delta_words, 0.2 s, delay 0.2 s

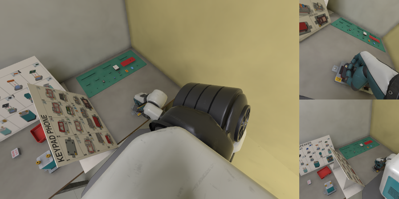R -70 656 322, -17 98 -13, -57 1 82, 0, tips 17 35 106, 19 55 108, 7 44 67, -10 41 59, -22 41 54. Base. Head -50 60. Camera 684, 0 87 50, 100 0 0

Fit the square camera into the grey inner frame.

R left 1 down 1 away 1 tipaway 0t501503498i501497498m500500500r500500500l501499501 B500500500 E500500
